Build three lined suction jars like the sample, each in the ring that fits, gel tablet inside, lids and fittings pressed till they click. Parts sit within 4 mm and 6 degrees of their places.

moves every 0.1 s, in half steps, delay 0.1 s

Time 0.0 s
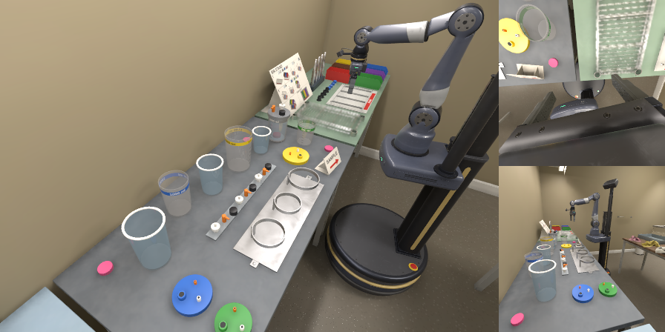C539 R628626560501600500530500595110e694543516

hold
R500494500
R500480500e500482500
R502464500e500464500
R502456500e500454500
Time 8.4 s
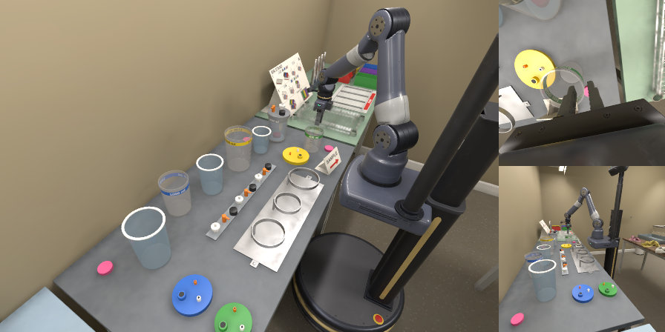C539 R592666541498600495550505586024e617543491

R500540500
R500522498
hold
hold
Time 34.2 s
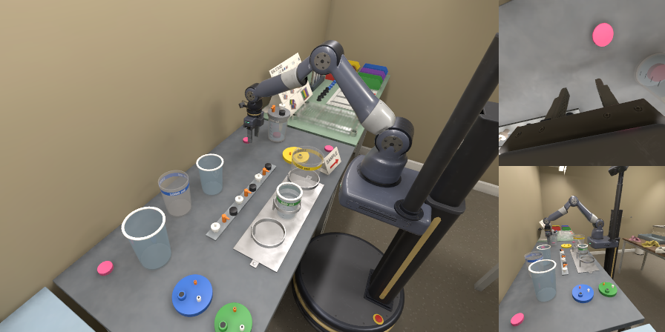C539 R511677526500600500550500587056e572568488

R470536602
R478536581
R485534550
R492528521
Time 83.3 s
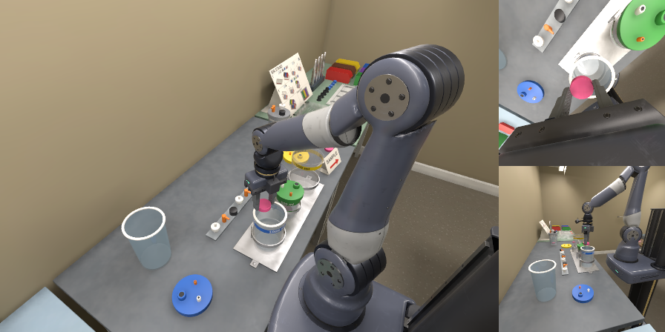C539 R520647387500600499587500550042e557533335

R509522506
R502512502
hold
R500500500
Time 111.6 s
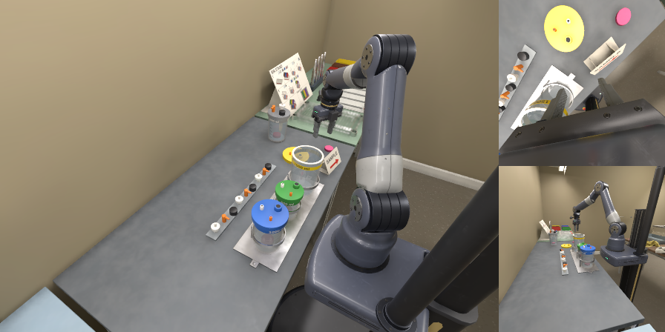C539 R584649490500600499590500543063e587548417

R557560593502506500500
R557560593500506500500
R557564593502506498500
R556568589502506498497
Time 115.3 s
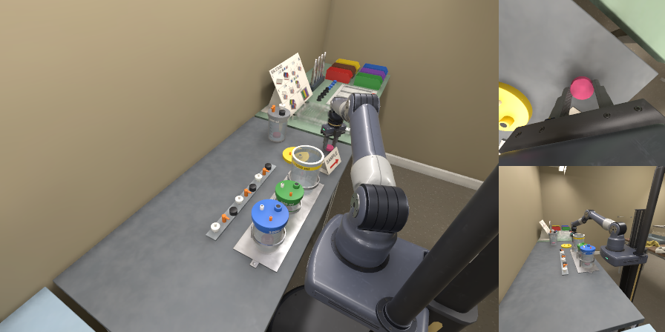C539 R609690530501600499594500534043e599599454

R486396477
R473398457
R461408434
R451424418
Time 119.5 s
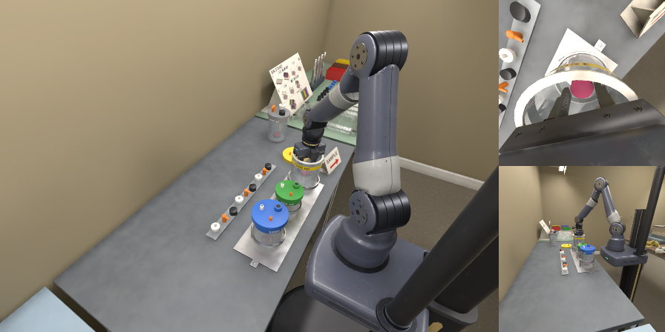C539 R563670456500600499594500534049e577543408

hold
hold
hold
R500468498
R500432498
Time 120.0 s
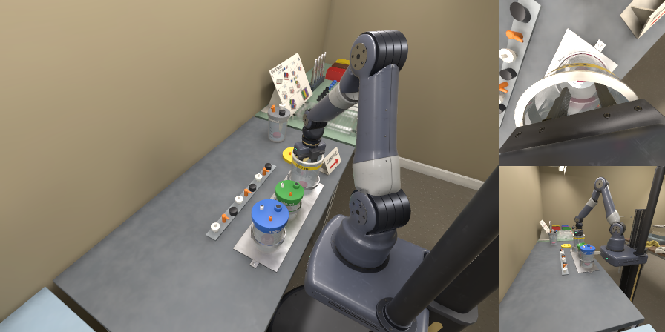C539 R564669456501600499594500534049e577543408

R500402498
R502390500
R503390509500506500500
R502414521498516500496
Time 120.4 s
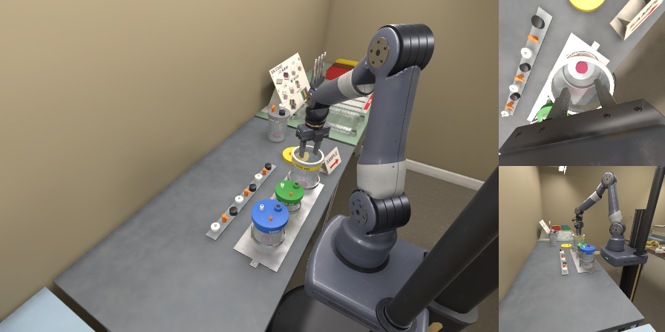C539 R564648456500600500594500533049e581537394

R504450547498536500500
R506486570500552500495
R509506577500556500500
R508510572500552500500
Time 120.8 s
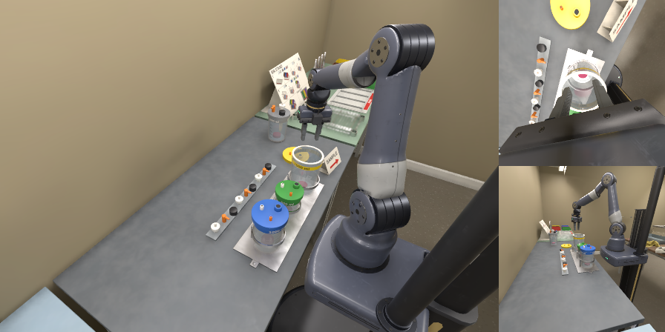C539 R565639468500600499600500504042e582537395

R507524564500548500500
R505542562500546500497
R506566568502550500500
R507584576502556500500
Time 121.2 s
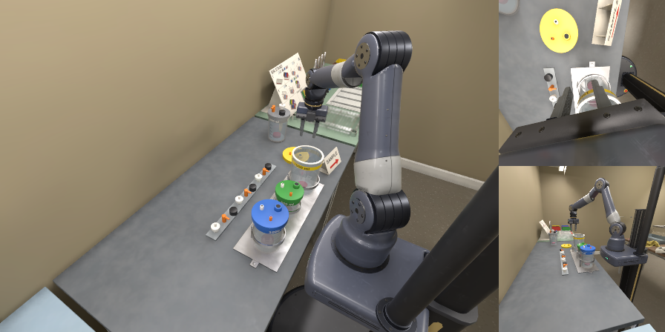C539 R566646482500600499595499468039e580543409

R508596581502560500500
R507596578502558500500
R508596572502554500500
R507596566502548500497
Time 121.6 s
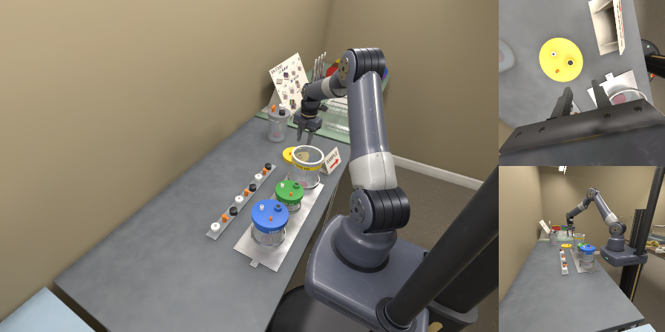C539 R567666499500600499572499431039e578557429

R504582545502534500497
R504564525502520500497
R502542511
R500526502502502500500
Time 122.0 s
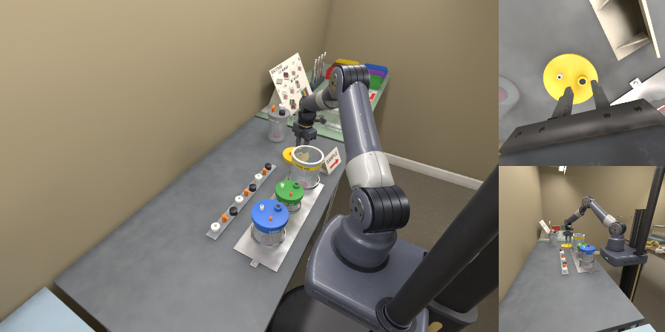C539 R568683508500600499555499416036e578572441

R500512498
hold
R500498498
hold
hold
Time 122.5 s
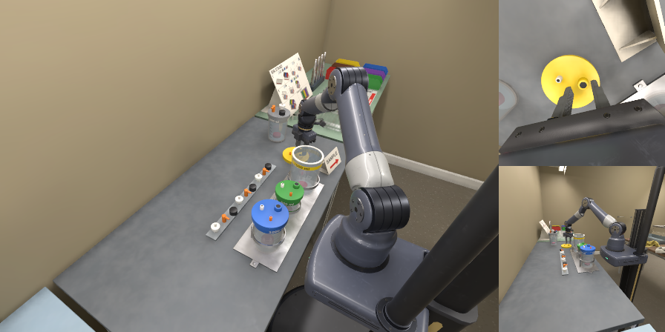C539 R568685508500600500554500416036e578574443

hold
hold
R501498496
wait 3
R501508496
R503518494
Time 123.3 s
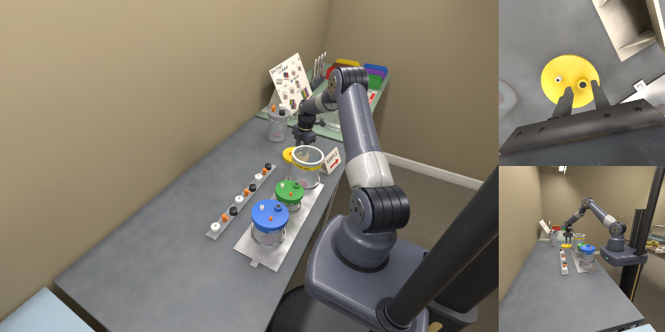C539 R568685508500600500555500416036e578574443

R503528494
R502530498
R500520500
hold
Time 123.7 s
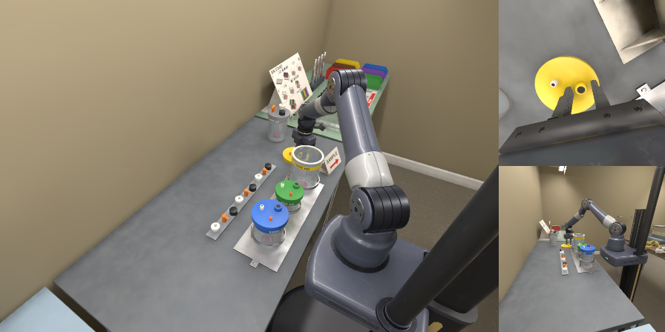C539 R569691507500600499555500416036e578576444

hold
R501498496500500498476
hold
R500500498500500500500
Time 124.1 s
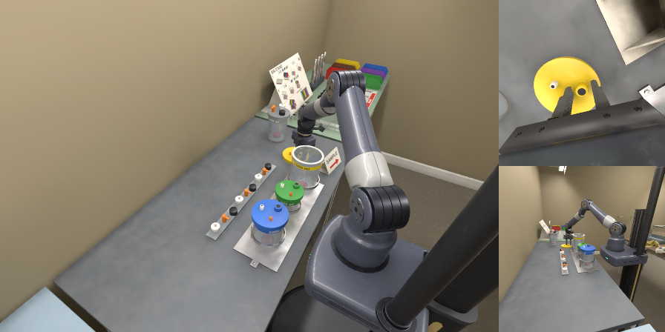C539 R569692507501600500555499416036e577577445

hold
hold
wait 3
R501468496500498500500
R500432490500494500500
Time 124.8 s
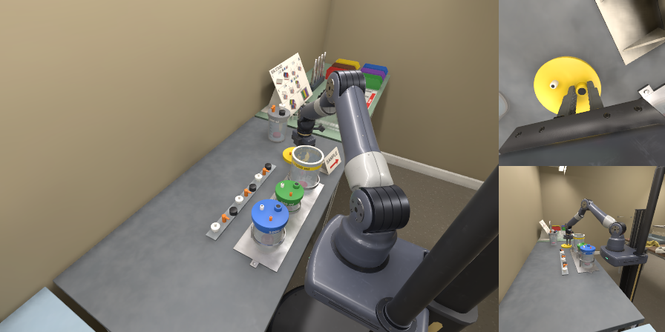C539 R569692507501600500555499416023e577577445

R499400480502482500500
R500386465500470500500
R499380457500460500500
R498380453498456500500
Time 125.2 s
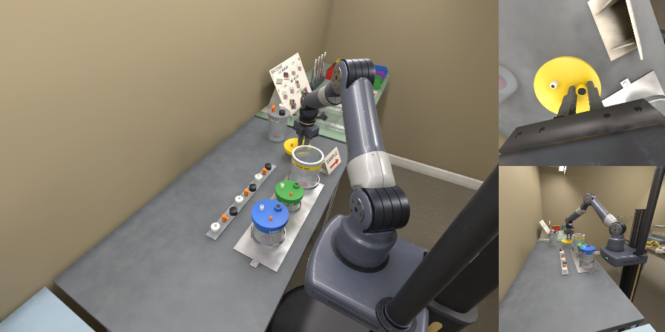C539 R569673503501600500565500424023e578564435

R499384449498452500500
R498386443500446500500
R498400431500438500500
R499414423498428500500
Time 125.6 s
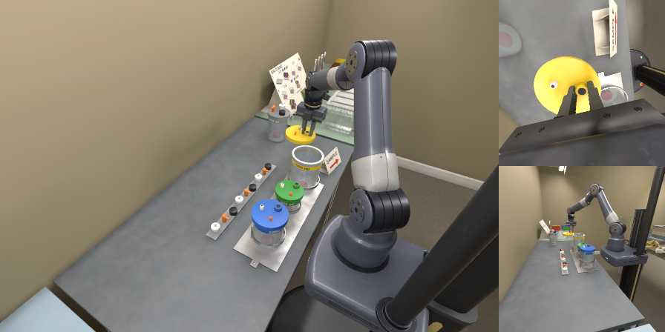C539 R568648493500600501588500452023e580549419

R500442419498424500500
R498468418498422500500
R498490418498424500500
R499506425500428500500
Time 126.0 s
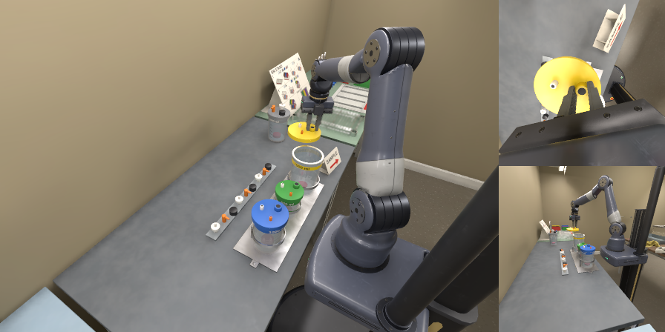C539 R568635475500600500600500506023e582539401

R500524443500446500500
R498534463500464500500
R499532484498484500500
R501524494
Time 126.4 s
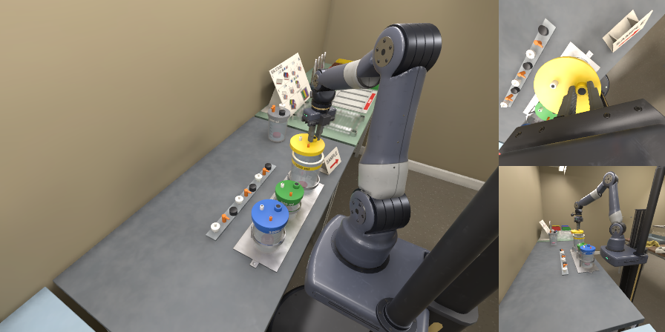C539 R568639463500600500589500546023e583536393

R500514498500500500500
hold
R500500500
hold
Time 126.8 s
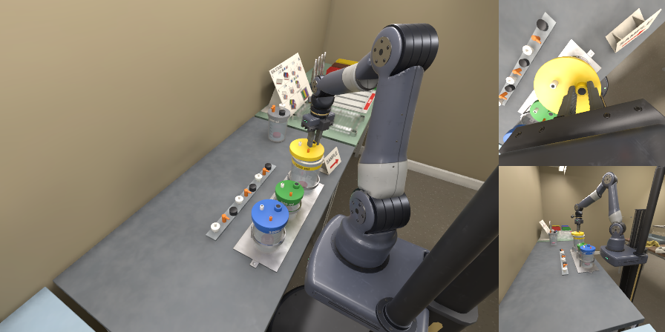C539 R568643462500600500588500547023e583537394

hold
hold
hold
R500500500
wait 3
R502498498500498500500
R503500496502498502500
R503502492
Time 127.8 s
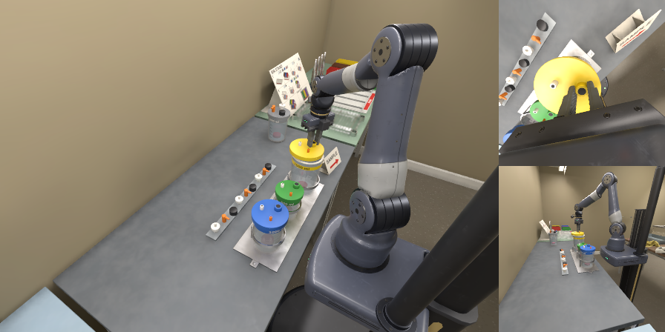C539 R568643462500600500588500548023e583537394

R504502490
R503500492
R505500493
R506500491
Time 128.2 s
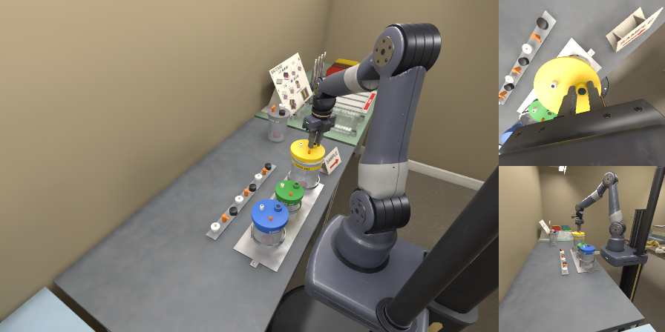C539 R568643461499600500588500548023e583536393

R506502491
R503504494
R501506496
R500508498
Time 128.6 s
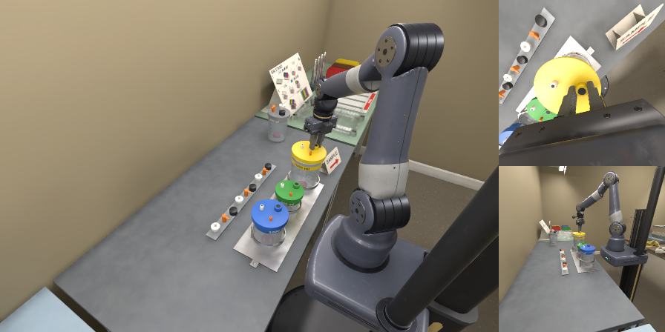C539 R569644459499600501588500548023e584536392

R500510500
R500510500
R500510500
R500510500
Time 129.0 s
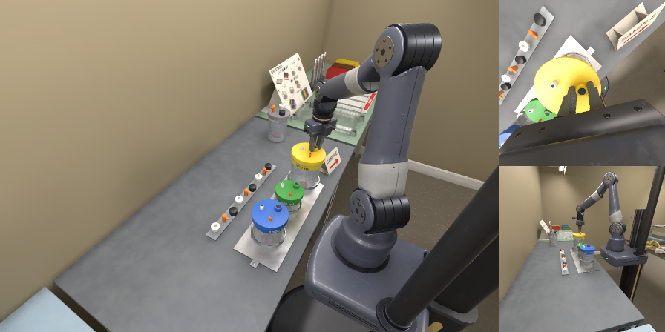C539 R569646459499600500588500548023e583536393

R502512500
R502514498
R500518498
R500522498
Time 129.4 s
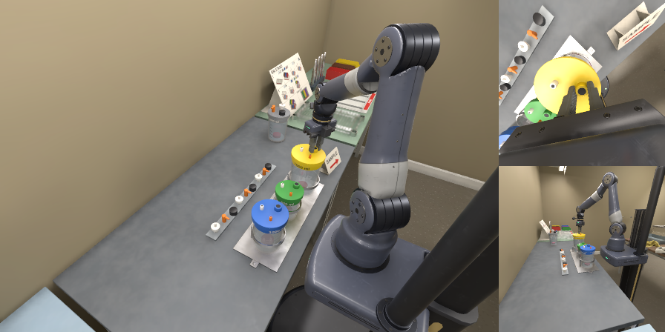C539 R569647459499600500588501548023e583537394

R500524498
R500500500
hold
hold
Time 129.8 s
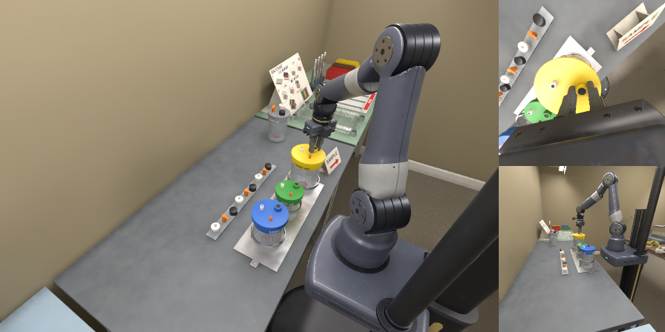C539 R569647459499600501588500548023e583537394

hold
hold
R500500500
R500500500498500500510
hold
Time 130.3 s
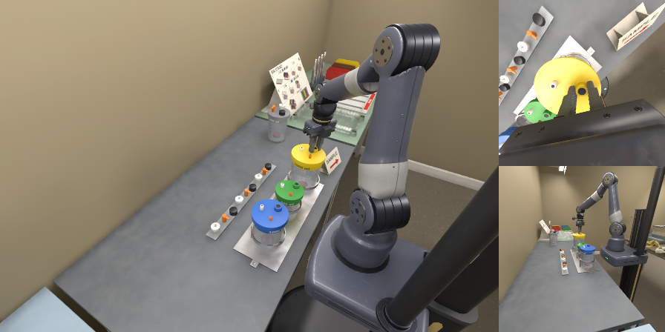C539 R569647459499600501588500548023e583537394

hold
hold
R500484498
R500456498
R495446495502498502500
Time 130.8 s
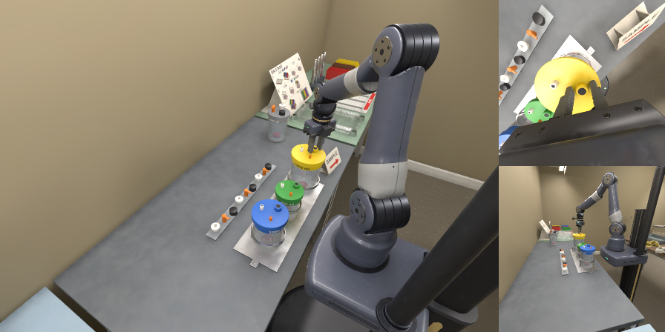C539 R569646459500600500588500548033e583536393

R483460491500496500500
R460478485500490500503
R429494475500484500500
R407498465500480500504
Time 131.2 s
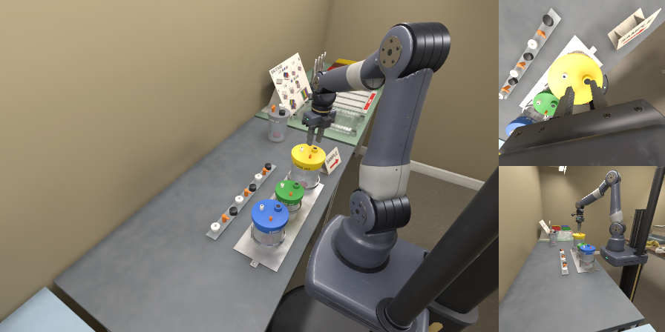C539 R565638458499600500586500551033e583535387

R393500459500478500500
R399502462500478500500
R414508469498482500500
R424524472498484502500
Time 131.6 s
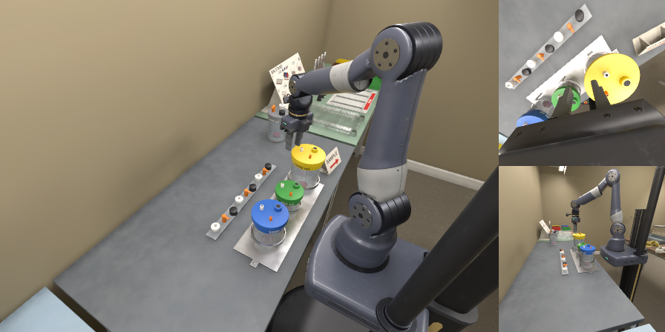C539 R544638450500600501577499564037e578535386

R426546473500484502500
R422564470500482502503
R416576469500482502500
R414580469500482500500
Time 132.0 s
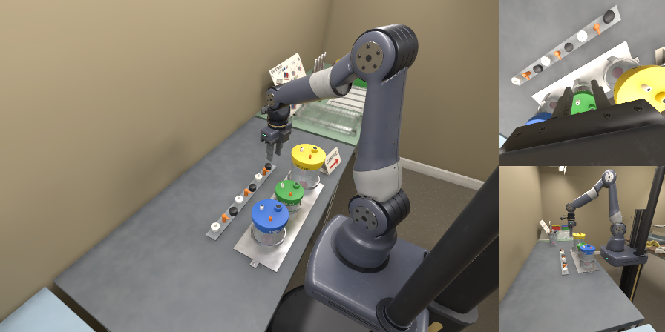C539 R527647444500600500568500573037e570538391

R416580469500482500500
R418580469500482502500
R420582470500482502500
R433574474500486502500
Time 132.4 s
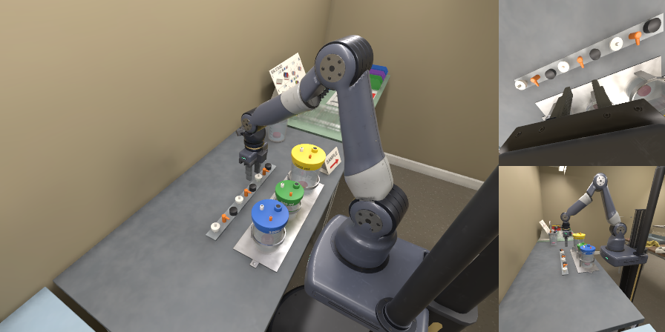C539 R509664437501600500557500582040e553545398

R454562482500490502500
R475546492500494502500
R490532498
R500518500
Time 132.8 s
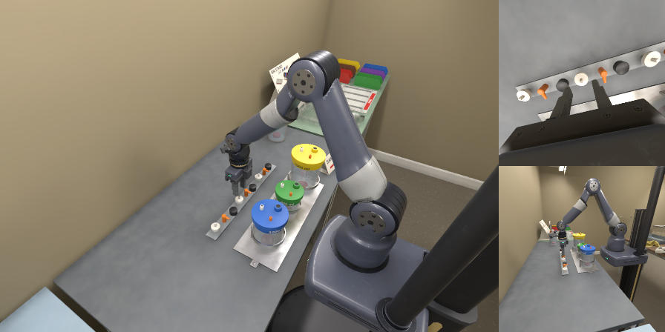C539 R498678433501600500550500586040e541554402

hold
R504502499
hold
hold
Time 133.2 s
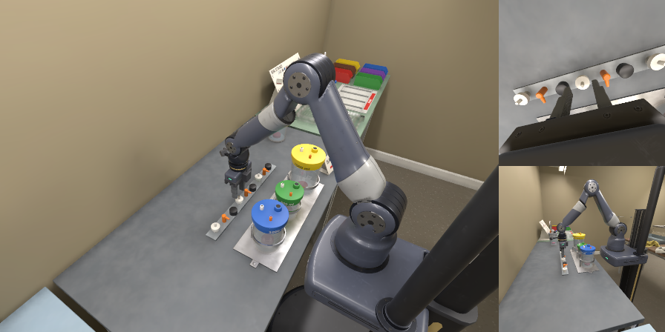C539 R498680433500600500550500587040e540555403

hold
R502526500
R504550499
R504552499
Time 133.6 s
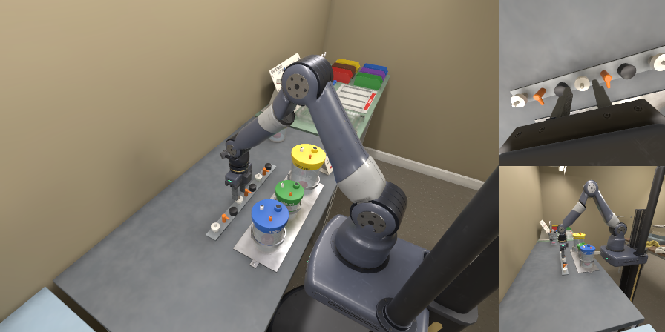C539 R498684433500600500550500587040e539556403

R502536498502500500500
R502518500
hold
hold
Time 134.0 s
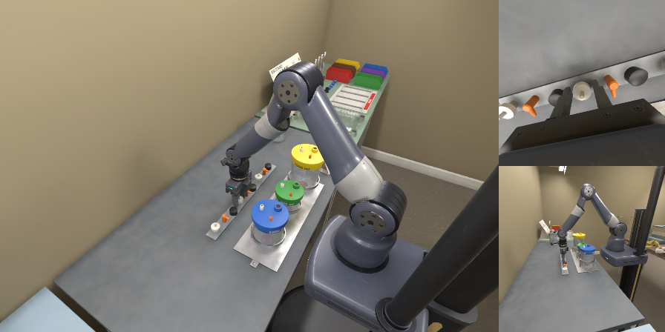C539 R499691433500600500550500587040e535561406

R502498498500500500480
hold
hold
hold
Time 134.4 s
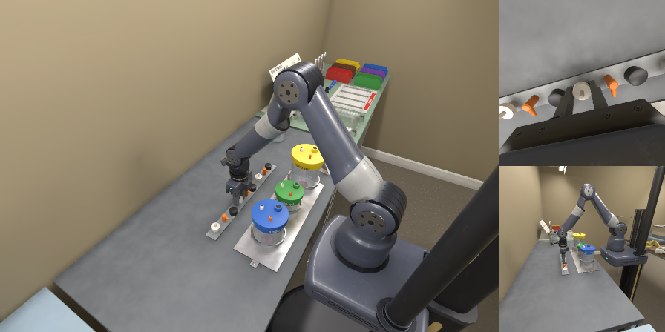C539 R499691433500600500550500587031e535561406

hold
hold
R502466500
R504434501
R517424497
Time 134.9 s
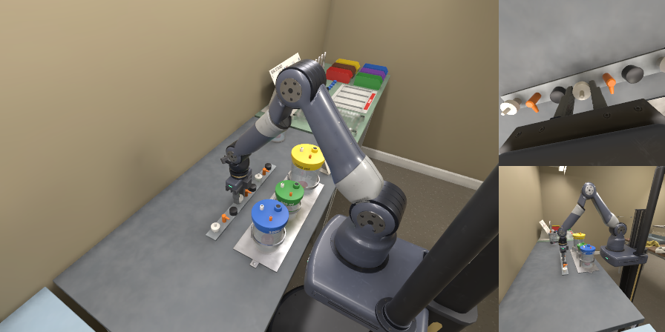C539 R499686433500600500550500587030e536559405

R536426492
R559416488
R576404485
R584400482
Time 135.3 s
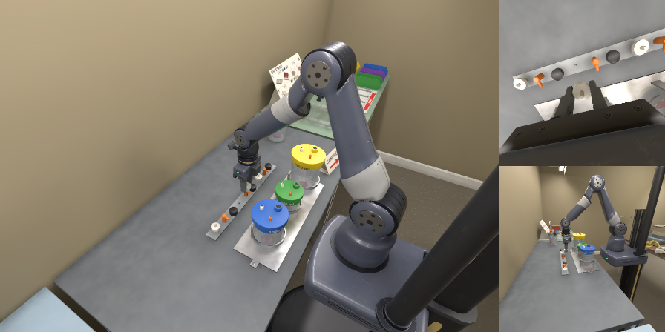C539 R508669431500600501550500587030e549548398

R589404481
R597422478498500498500
R599446479
R578484483
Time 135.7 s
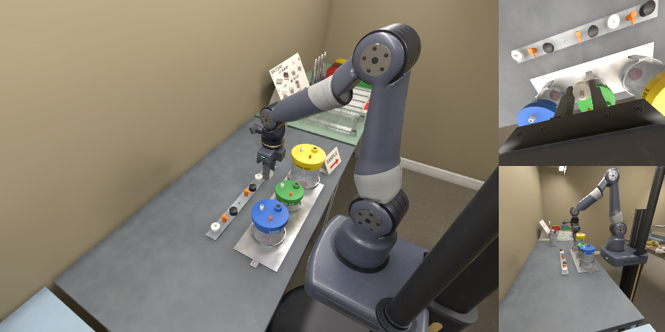C539 R527650426500600500550500587030e570536384

R552516491
R527528497
R510526500
R502514500
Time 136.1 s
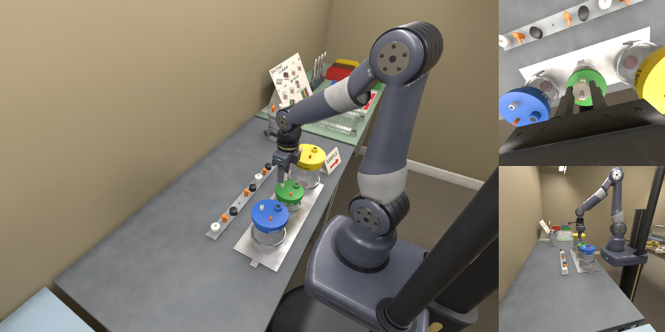C539 R537653424500600500550500587030e577534380

hold
hold
R500500500
R500504502502500500500
R502508502
